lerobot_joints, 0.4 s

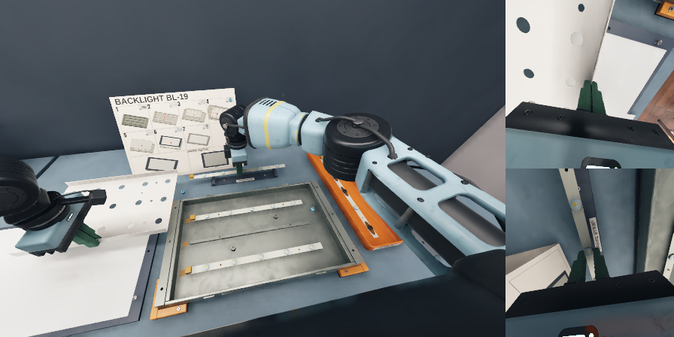R joints 114 2 -104 48 -81 79 -45, 629 -43 43, 1 1 -100, -100 0 -1, 15. L joints 115 70 -95 122 88 -86 -38, 413 335 84, 1 0 -100, -100 0 -1, 1. Torso joints 430. Base. Head -10 45. Camera 182 -14 493, 70 -13 -70, -18 -98 0
{"right_j1.pos": 113.6, "right_j2.pos": 2.2, "right_j3.pos": -104.3, "right_j4.pos": 47.6, "right_j5.pos": -80.6, "right_j6.pos": 78.6, "right_j7.pos": -45.5, "right_grip.pos": 14, "left_j1.pos": 115.2, "left_j2.pos": 70.4, "left_j3.pos": -95.3, "left_j4.pos": 121.8, "left_j5.pos": 87.7, "left_j6.pos": -85.8, "left_j7.pos": -38.4, "left_grip.pos": 1, "t1.pos": 430.2, "forward.pos": 0.0, "left.pos": 0.0, "turn_left.pos": 0.0, "pan.pos": -10.2, "tilt.pos": 44.7}

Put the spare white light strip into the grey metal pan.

{"right_j1.pos": 120.6, "right_j2.pos": 11.2, "right_j3.pos": -105.6, "right_j4.pos": 71.7, "right_j5.pos": -79.3, "right_j6.pos": 78.0, "right_j7.pos": -31.6, "right_grip.pos": 0, "left_j1.pos": 115.1, "left_j2.pos": 70.5, "left_j3.pos": -95.4, "left_j4.pos": 121.9, "left_j5.pos": 87.6, "left_j6.pos": -85.7, "left_j7.pos": -38.4, "left_grip.pos": 0, "t1.pos": 430.6, "forward.pos": 0.0, "left.pos": 0.0, "turn_left.pos": 0.0, "pan.pos": -10.2, "tilt.pos": 44.7}
